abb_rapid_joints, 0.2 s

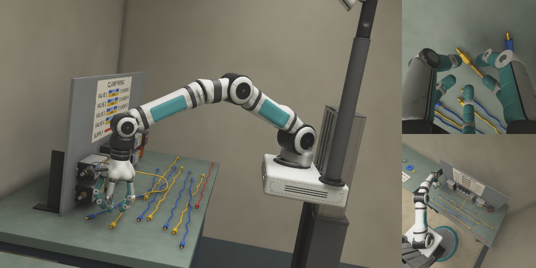R joints -35 57 60 3 62 125, 628 416 69, -1 5 -100, -3 -100 -5, 45, tips 0 -30 147, 29 -10 147, 18 25 147, -18 24 147, -29 -9 146. Torso joints 702. Base. Camera 285 1620 565, 9 -98 -19, -98 -12 15
MoveAbsJ [-35.2,56.9,59.8,2.8,61.9,125.5], vmax, fine, tool0;
g_MoveTo 44.7;
Set_thumb [0.0,-30.2,146.6];
Set_index [28.6,-9.6,146.8];
Set_middle [17.7,25.1,146.7];
Set_ring [-17.9,24.2,146.9];
Set_little [-28.6,-9.3,146.3];
Set_torso [701.8];
Set_base [0.0,0.0,0.0];

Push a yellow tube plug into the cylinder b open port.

MoveAbsJ [-35.2,56.9,59.8,2.8,61.9,125.4], vmax, fine, tool0;
g_MoveTo 41.6;
Set_thumb [0.0,-34.2,146.5];
Set_index [23.6,-7.6,146.8];
Set_middle [14.7,20.1,146.7];
Set_ring [-13.9,20.2,146.9];
Set_little [-23.6,-7.3,146.3];
